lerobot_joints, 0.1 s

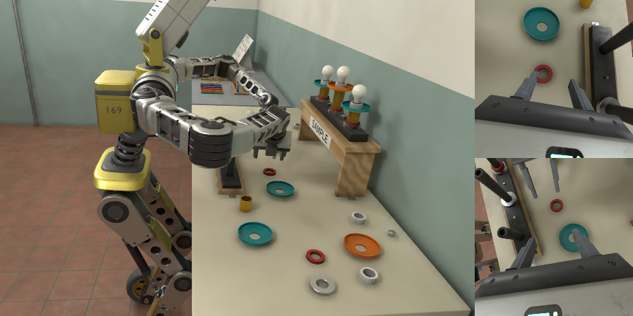R joints 96 64 -98 118 -70 53 -33, 407 -137 138, 11 60 -79, 98 -18 0, 71. L joints 90 37 -106 97 -61 48 -54, 431 27 63, -10 -60 -79, -99 16 1, 61. Torso joints 377. Base. Camera 153 -1155 618, 13 89 -43, 99 -12 7
{"right_j1.pos": 95.6, "right_j2.pos": 64.0, "right_j3.pos": -98.0, "right_j4.pos": 118.0, "right_j5.pos": -70.1, "right_j6.pos": 53.3, "right_j7.pos": -32.6, "right_grip.pos": 65, "left_j1.pos": 90.1, "left_j2.pos": 36.7, "left_j3.pos": -105.6, "left_j4.pos": 97.3, "left_j5.pos": -61.0, "left_j6.pos": 48.1, "left_j7.pos": -53.8, "left_grip.pos": 55, "t1.pos": 376.7, "forward.pos": 0.0, "left.pos": 0.0, "turn_left.pos": 0.0}

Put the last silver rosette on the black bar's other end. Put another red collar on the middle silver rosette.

{"right_j1.pos": 93.9, "right_j2.pos": 70.5, "right_j3.pos": -98.1, "right_j4.pos": 113.7, "right_j5.pos": -69.7, "right_j6.pos": 54.6, "right_j7.pos": -36.9, "right_grip.pos": 65, "left_j1.pos": 87.9, "left_j2.pos": 33.4, "left_j3.pos": -107.9, "left_j4.pos": 95.3, "left_j5.pos": -64.7, "left_j6.pos": 39.0, "left_j7.pos": -46.0, "left_grip.pos": 55, "t1.pos": 377.9, "forward.pos": -0.2, "left.pos": 0.0, "turn_left.pos": 0.0}
